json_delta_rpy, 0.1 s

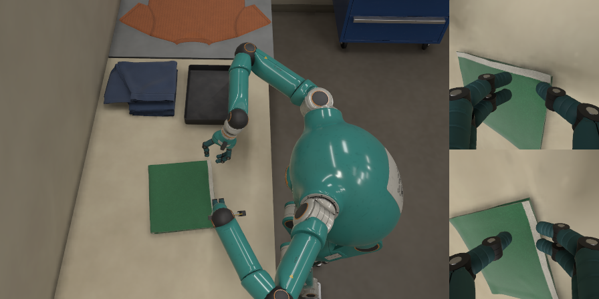R 461 -59 83, 38 8 -92, -93 2 -38, 28, tips 0 -23 145, 12 22 147, -12 22 146. L 403 189 85, 14 -51 -85, -21 82 -53, 28, tips 0 23 145, 12 -22 146, -12 -22 146. Base. Camera 264 1017 1651, 8 -58 -81, -99 -14 0

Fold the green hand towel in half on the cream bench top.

{"right": {"position": {"x": -0.3, "y": 2.9, "z": 7.8}, "rotation": {"roll": 0.3, "pitch": 1.1, "yaw": -1.8}}, "left": {"position": {"x": 2.6, "y": 0.3, "z": 6.7}, "rotation": {"roll": 1.3, "pitch": 0.4, "yaw": 0.0}}}
